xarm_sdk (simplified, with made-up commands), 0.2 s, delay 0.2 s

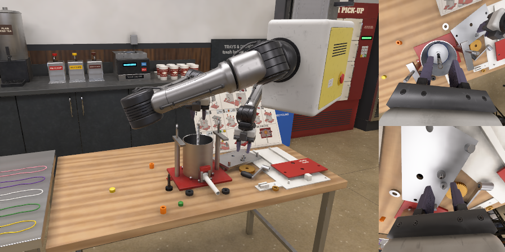R 291 -141 77, 0 3 -100, -95 -32 -1, 36. L 391 86 280, 20 -35 -91, -87 -50 1, 36. Base. Camera -325 1006 631, 60 -73 -33, -77 -64 1
right.set_servo_cartesian([291.1, -141.0, 77.0, -179.2, 1.8, -71.6])
right.set_gripper_position(329)
left.set_servo_cartesian([390.7, 85.9, 279.8, 179.6, -23.9, -59.9])
left.set_gripper_position(322)
base.move(0.0, 0.0, 0.0)

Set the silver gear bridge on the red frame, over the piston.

right.set_servo_cartesian([289.4, -141.7, 75.4, -179.2, 1.8, -71.7])
left.set_servo_cartesian([390.6, 85.9, 279.8, 179.5, -23.9, -59.9])
base.move(-0.1, 0.0, 0.0)
